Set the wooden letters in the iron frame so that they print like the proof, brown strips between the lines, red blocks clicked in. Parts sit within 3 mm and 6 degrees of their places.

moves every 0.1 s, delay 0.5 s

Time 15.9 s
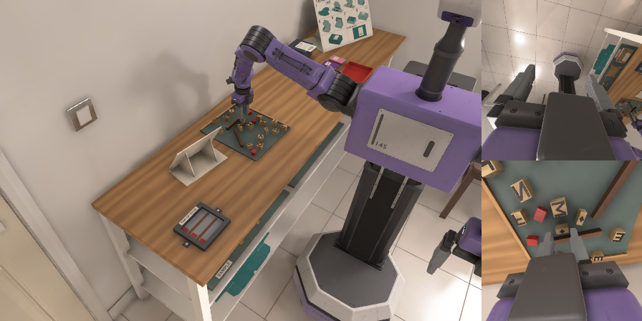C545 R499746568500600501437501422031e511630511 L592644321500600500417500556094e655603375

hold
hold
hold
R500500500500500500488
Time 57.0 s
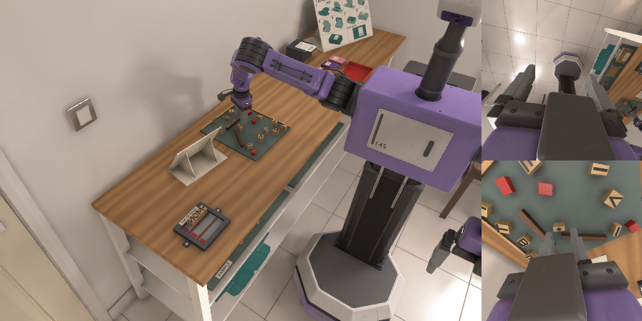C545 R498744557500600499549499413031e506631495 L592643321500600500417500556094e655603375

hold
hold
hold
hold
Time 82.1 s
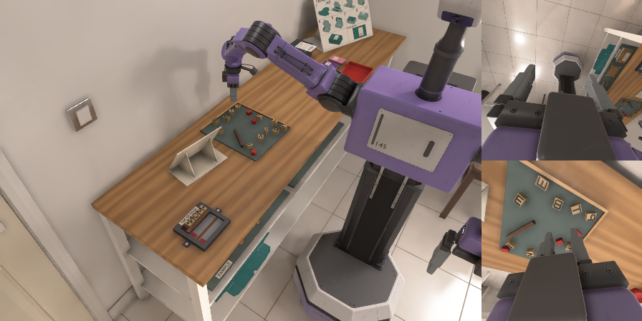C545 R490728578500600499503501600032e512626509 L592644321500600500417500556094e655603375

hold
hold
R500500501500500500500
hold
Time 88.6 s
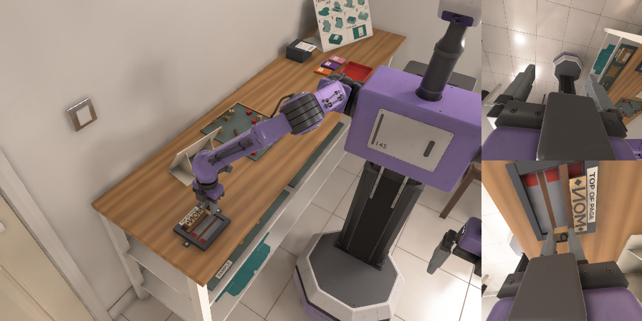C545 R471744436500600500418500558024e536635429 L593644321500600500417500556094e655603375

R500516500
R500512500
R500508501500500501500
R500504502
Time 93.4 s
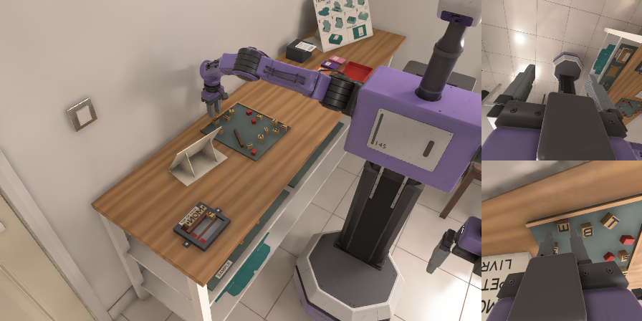C545 R468744568501600500567500575031e504645505 L592643321500600500417500556094e655603375

hold
hold
R500503500
R500507500500499500500
R500512500
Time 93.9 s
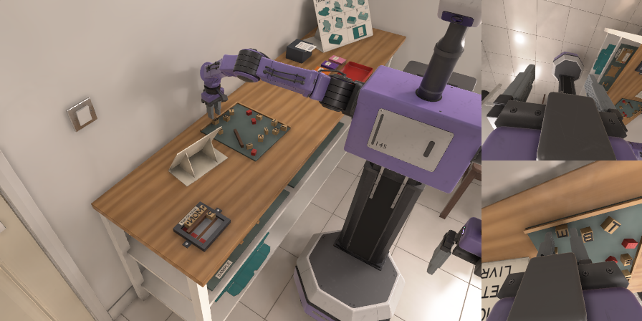C545 R468746569500600500568500573031e505647507 L593644321500600500417500556094e655603375

R500515500
R501513500
R500509500
R500505500
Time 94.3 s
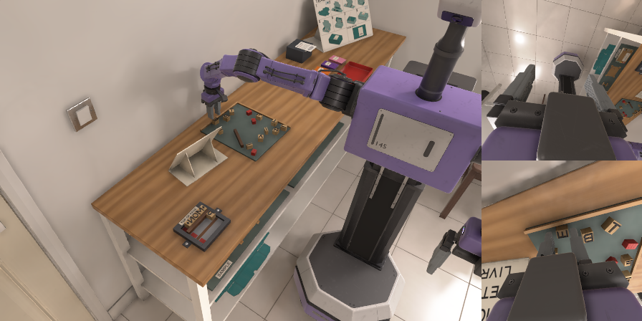C545 R467746569500600500568500573031e504648507 L592644321500600500417500556094e655603375

hold
hold
hold
R500500500500500500488
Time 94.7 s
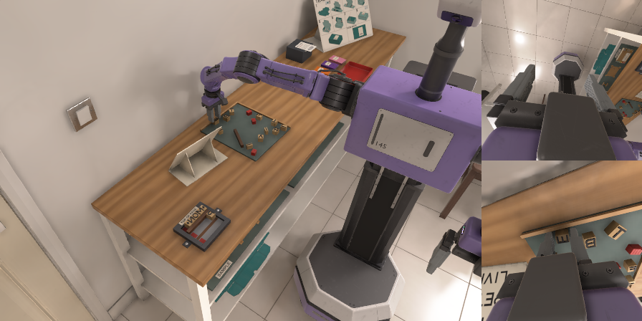C545 R467751569500600500567500574031e505650509 L592643321500600500417500556094e655603375

hold
hold
hold
hold
hold
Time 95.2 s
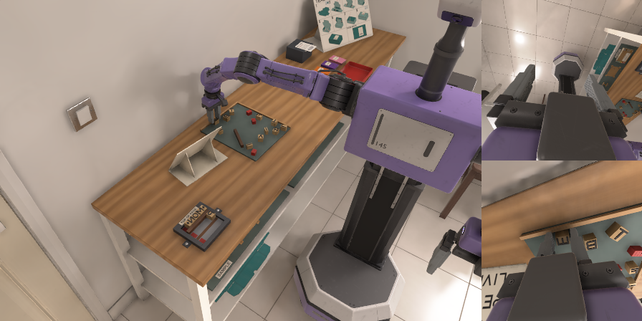C545 R467752569500600500567500574031e505650510 L592643321500600500417500556094e655603375

R501495500
R501488499
R500474498
R500462496500498500500
R500455488500495500500
R500453477500490500500
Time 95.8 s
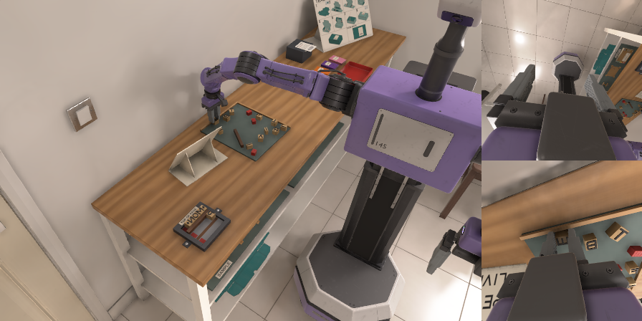C545 R467752569500600500568500574024e505650510 L592643321500600500417500556094e655603375

R500451462500485500500e502464456
R500448450500480500500e506461448
R500447440500476500500e512459442
R501448434499475499500e518459442
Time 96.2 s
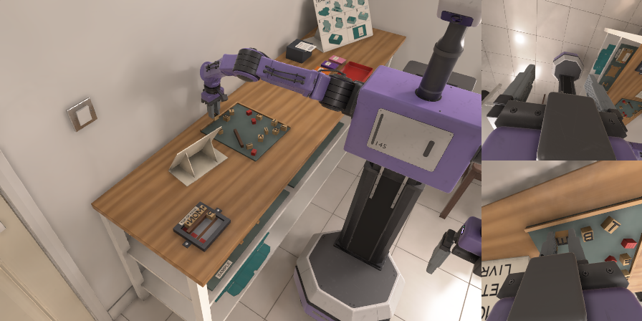C545 R467743568500600500567500575024e504647507 L592643321500600500417500556094e655603375

R501451430499474499500e524462442
R501455427499474499500e528466443
R501462423500474499500
R500468420500474499500
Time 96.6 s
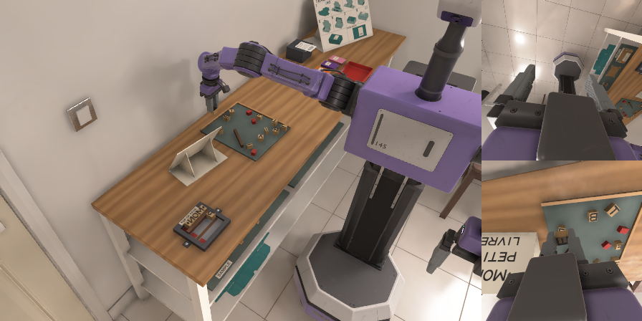C545 R467726556499600501552500585024e505635493 L592643321500600500417500556094e655603375

R500476417500474499500e537481451
R501483416499473499500e537487454
R501493415499474499500e535493457
R500502414499474499500e532498461
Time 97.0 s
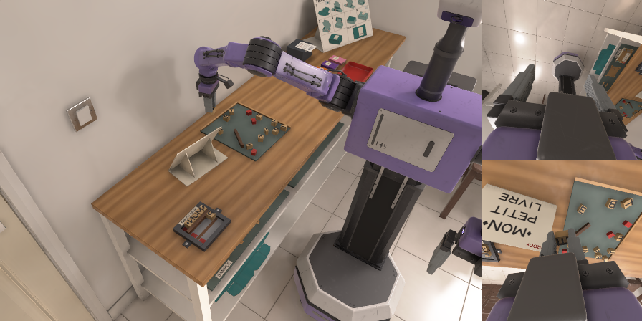C545 R467710533499600500525500597024e512622474 L592643321500600500417500556094e655603375

R500512415500474499500e528503465
R500520416500473499500e523508468
R500529418500473500500e518513471
R500536420499474500500e513517473
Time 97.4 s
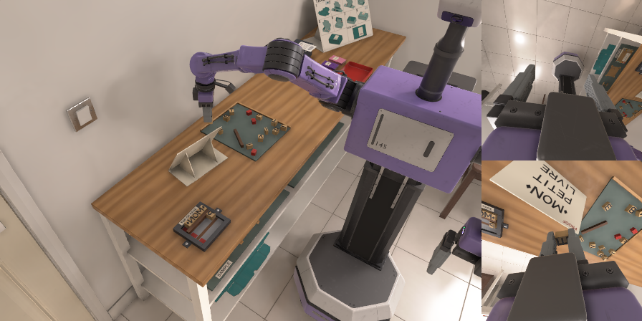C545 R467702505499600500495499600024e524614456 L593644321500600500417500556094e655603375

R500542424499474500500e508522476
R500547427499474500500e504526477
R500551430499474500500e500531479
R501555434499475500500
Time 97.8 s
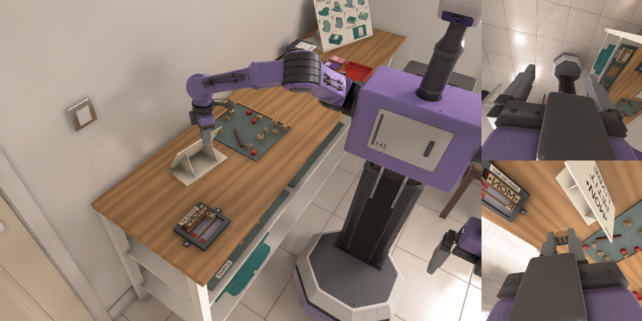C545 R467706478500600501466499594024e534615444 L592643321500600500417500556094e655603375

R501560443499478500500
R501560453500481500500
R500547468499487500500e493532491
R500530481499492500500e496522494
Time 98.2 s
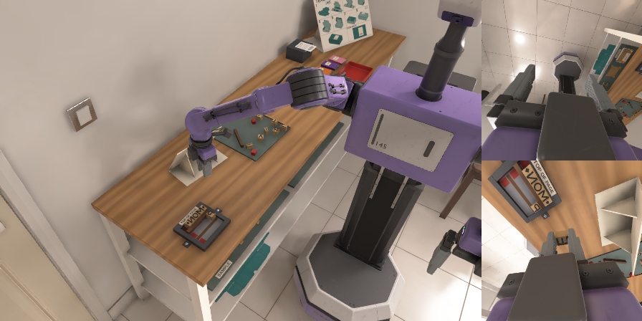C545 R467719452500600501439499579024e538621435 L593643321500600500417500556094e655603375

R500514491e498511497
Re499504499
hold
hold
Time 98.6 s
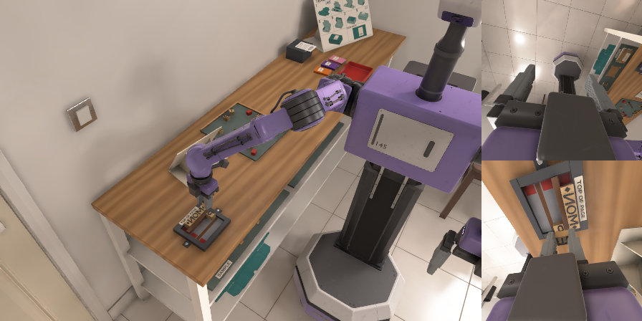C545 R467738434500600501421500562024e536633429 L592644321500600500417500556094e655603375

hold
R500504501
R500507502501499500500
R500512502
